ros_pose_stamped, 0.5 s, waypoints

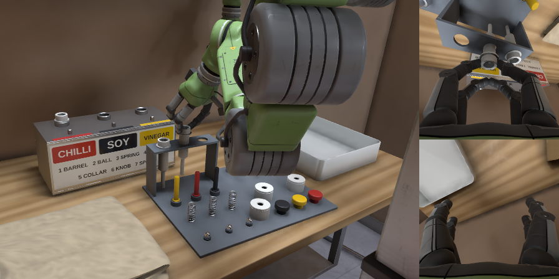R 718 -233 257, 0 0 -100, 39 92 0, 126, tips 18 -74 147, 18 74 147, -18 74 147, -18 -74 147. L 484 83 181, 51 13 -85, -25 97 0, 22, tips 18 18 147, 18 -20 146, -18 -6 142, -18 5 142. Base. Camera -247 537 501, 74 -55 -39, -57 -82 6
right_pose: {position: {x: 0.7175, y: -0.2328, z: 0.2571}, orientation: {x: -0.197, y: -0.980, z: -0.001, w: 0.001}}
right_gripper: {position: 0.1261}
right_thumb: {thumb_x: 0.0184, thumb_y: -0.0738, thumb_z: 0.1467}
right_index: {index_x: 0.0184, index_y: 0.0737, index_z: 0.1467}
right_middle: {middle_x: -0.0184, middle_y: 0.0736, middle_z: 0.1467}
right_ring: {ring_x: -0.0184, ring_y: -0.0737, ring_z: 0.1467}
left_pose: {position: {x: 0.4836, y: 0.0834, z: 0.1807}, orientation: {x: -0.121, y: 0.955, z: 0.035, w: 0.269}}
left_gripper: {position: 0.0220}
left_thumb: {thumb_x: 0.0182, thumb_y: 0.0182, thumb_z: 0.1465}
left_index: {index_x: 0.0184, index_y: -0.0198, index_z: 0.1461}
left_middle: {middle_x: -0.0184, middle_y: -0.0057, middle_z: 0.1419}
left_ring: {ring_x: -0.0184, ring_y: 0.0055, ring_z: 0.1419}
base: {forward: 0.0000, left: 0.0000, turn_left: 0.000}

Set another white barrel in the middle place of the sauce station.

right_pose: {position: {x: 0.7173, y: -0.2331, z: 0.2573}, orientation: {x: -0.197, y: -0.980, z: -0.001, w: 0.001}}
left_pose: {position: {x: 0.4915, y: 0.0882, z: 0.3015}, orientation: {x: -0.125, y: 0.954, z: 0.035, w: 0.269}}
left_gripper: {position: 0.0074}
left_thumb: {thumb_x: 0.0183, thumb_y: -0.0009, thumb_z: 0.1387}
left_index: {index_x: 0.0184, index_y: 0.0053, index_z: 0.1352}
left_middle: {middle_x: -0.0184, middle_y: 0.0058, middle_z: 0.1364}
left_ring: {ring_x: -0.0184, ring_y: -0.0060, ring_z: 0.1363}
base: {forward: 0.0001, left: 0.0000, turn_left: 0.000}
